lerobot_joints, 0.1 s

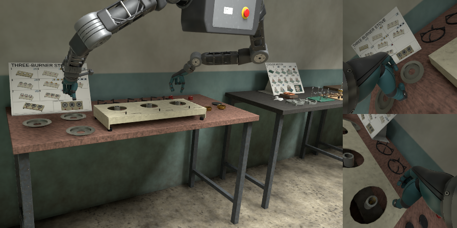R joints 9 45 -44 109 18 -51 32, 453 -179 142, 0 -1 -100, 94 35 0, 45, tips 15 17 124, 24 76 126, 6 77 126, -10 40 66. L joints 8 61 -34 85 54 -25 9, 517 447 128, 7 -1 -100, -99 14 -7, 26, tips 16 -18 107, 16 -75 107, 6 -43 74, -10 -40 66. Torso joints 588. Base. Camera -907 965 490, 74 -61 -27, -62 -78 6
{"right_j1.pos": 9.4, "right_j2.pos": 44.6, "right_j3.pos": -44.5, "right_j4.pos": 109.4, "right_j5.pos": 18.3, "right_j6.pos": -50.8, "right_j7.pos": 32.3, "right_grip.pos": 47, "right_thumb_x.pos": 15.2, "right_thumb_y.pos": 16.9, "right_thumb_z.pos": 124.5, "right_index_x.pos": 23.7, "right_index_y.pos": 76.5, "right_index_z.pos": 125.5, "right_middle_x.pos": 6.0, "right_middle_y.pos": 76.9, "right_middle_z.pos": 125.6, "right_ring_x.pos": -9.8, "right_ring_y.pos": 40.4, "right_ring_z.pos": 65.6, "left_j1.pos": 7.7, "left_j2.pos": 60.5, "left_j3.pos": -33.6, "left_j4.pos": 85.3, "left_j5.pos": 53.7, "left_j6.pos": -25.3, "left_j7.pos": 9.3, "left_grip.pos": 27, "left_thumb_x.pos": 16.2, "left_thumb_y.pos": -18.4, "left_thumb_z.pos": 106.7, "left_index_x.pos": 16.4, "left_index_y.pos": -75.2, "left_index_z.pos": 107.2, "left_middle_x.pos": 6.1, "left_middle_y.pos": -43.4, "left_middle_z.pos": 74.3, "left_ring_x.pos": -9.9, "left_ring_y.pos": -40.3, "left_ring_z.pos": 66.3, "t1.pos": 587.5, "forward.pos": 0.0, "left.pos": 0.0, "turn_left.pos": 0.0}

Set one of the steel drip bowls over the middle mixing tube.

{"right_j1.pos": 7.7, "right_j2.pos": 51.0, "right_j3.pos": -41.0, "right_j4.pos": 109.6, "right_j5.pos": 23.7, "right_j6.pos": -47.4, "right_j7.pos": 32.5, "right_grip.pos": 46, "right_thumb_x.pos": 15.4, "right_thumb_y.pos": 17.2, "right_thumb_z.pos": 124.5, "right_index_x.pos": 23.7, "right_index_y.pos": 76.5, "right_index_z.pos": 125.5, "right_middle_x.pos": 6.0, "right_middle_y.pos": 77.4, "right_middle_z.pos": 125.6, "right_ring_x.pos": -9.8, "right_ring_y.pos": 40.7, "right_ring_z.pos": 64.9, "left_j1.pos": 3.8, "left_j2.pos": 52.2, "left_j3.pos": -25.7, "left_j4.pos": 87.0, "left_j5.pos": 31.4, "left_j6.pos": -32.2, "left_j7.pos": 28.4, "left_grip.pos": 27, "left_thumb_x.pos": 16.8, "left_thumb_y.pos": -18.5, "left_thumb_z.pos": 106.4, "left_index_x.pos": 16.4, "left_index_y.pos": -75.0, "left_index_z.pos": 107.3, "left_middle_x.pos": 6.1, "left_middle_y.pos": -43.4, "left_middle_z.pos": 74.4, "left_ring_x.pos": -9.9, "left_ring_y.pos": -40.3, "left_ring_z.pos": 66.4, "t1.pos": 587.8, "forward.pos": -0.2, "left.pos": 0.1, "turn_left.pos": 0.0}
